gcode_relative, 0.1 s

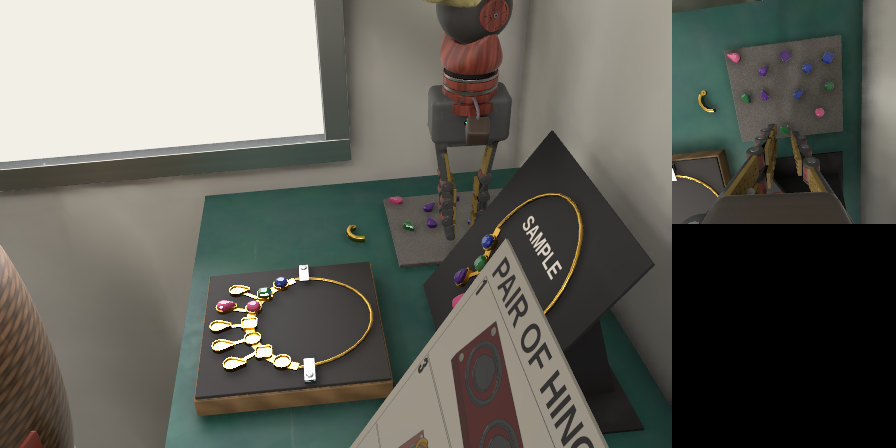R 572 452 60, 0 0 -100, 96 29 -1, 22. Camera 660 -314 567, -27 79 -55, 96 29 -6

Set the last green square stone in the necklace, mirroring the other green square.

G91 G1 X-0.1 Y-0.1 Z-8.3
